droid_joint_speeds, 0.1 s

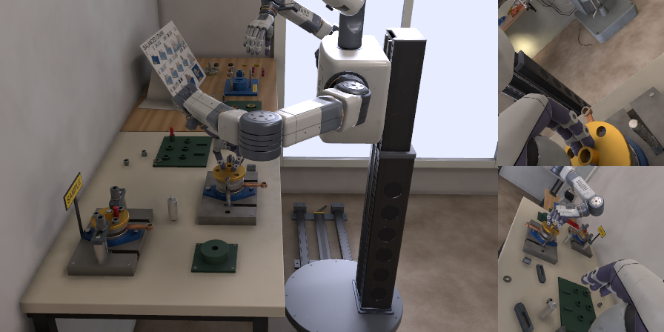R joints 128 105 -95 123 139 -81 -40, 316 -324 281, 10 29 -95, 33 89 30, 96, tips 15 -12 123, 21 106 124, 4 106 125, -13 107 122, -28 104 102. L joints 96 50 -97 106 125 -108 -121, 393 236 118, -1 -1 -100, 100 0 -1, 14, tips 15 -28 125, 24 -57 125, 7 -56 125, -10 -43 56, -22 -42 51. Torso joints 643. Camera 279 1551 842, 4 -88 -48, -100 -4 -1

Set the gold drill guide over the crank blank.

[0.00, 0.00, 0.00, 0.00, 0.00, 0.00, 0.00, 0.00, 0.000, 0.000, 0.000, 0.000, 0.000, 0.000, 0.000, 0.000, 0.000, 0.000, 0.000, 0.000, 0.000, 0.000, 0.000, -0.04, 0.00, -0.01, 0.00, -0.04, 0.03, -0.02, 1.00, 0.000, 0.000, 0.000, 0.000, 0.000, 0.000, 0.000, 0.000, 0.000, 0.000, 0.000, 0.000, 0.000, 0.000, 0.000, 0.000]
